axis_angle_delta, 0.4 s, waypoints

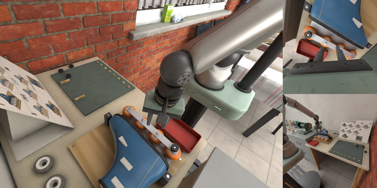R 494 -9 141, -3 -2 -100, 56 -83 0, 39. Base. Camera 761 102 526, -59 -43 -69, -69 71 14

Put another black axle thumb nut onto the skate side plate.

position: 1.4 -14.6 0.6; rotation: -0.13 0.15 0.98 19.8; gripper: 3.9
base: 0.0 0.0 0.0
